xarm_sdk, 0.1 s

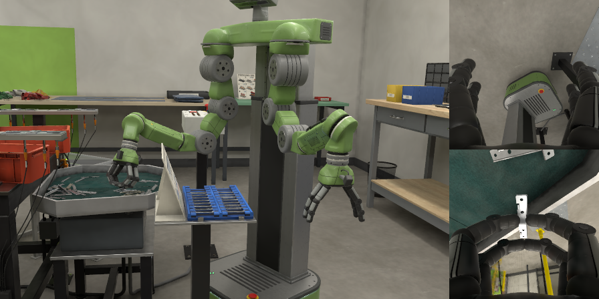R 519 -216 65, 34 17 -92, -41 91 2, 6, tips 19 -12 131, 18 10 131, -18 6 129, -18 -6 129. L 245 540 114, 0 0 -100, 83 -56 0, 126, tips 18 74 147, 18 -74 147, -18 -74 147, -18 74 147. Base. Camera 1234 1228 514, -63 -75 -18, -77 64 2
right.set_servo_cartesian([519.1, -215.7, 64.7, 178.9, 22.6, -156.4])
right.set_gripper_position(41)
right.move_thumb(18.5, -12.1, 131.3)
right.move_index(18.4, 10.0, 131.2)
right.move_middle(-18.4, 6.2, 129.1)
right.move_ring(-18.4, -5.8, 129.2)
left.set_servo_cartesian([245.4, 539.7, 114.1, -180.0, -0.1, 56.0])
left.set_gripper_position(850)
left.move_thumb(18.4, 74.0, 146.6)
left.move_index(18.4, -74.1, 146.5)
left.move_middle(-18.4, -74.1, 146.5)
left.move_ring(-18.4, 74.1, 146.5)
base.move(0.0, 0.0, 0.0)

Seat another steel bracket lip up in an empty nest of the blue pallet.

right.set_servo_cartesian([532.8, -171.9, 76.1, 178.9, 22.6, -173.4])
right.set_gripper_position(0)
right.move_thumb(18.5, -5.1, 127.4)
right.move_index(18.4, 1.0, 126.2)
right.move_middle(-18.4, 0.7, 126.4)
right.move_ring(-18.4, 0.2, 126.4)
left.set_servo_cartesian([245.4, 539.6, 114.1, -180.1, 0.0, 56.0])
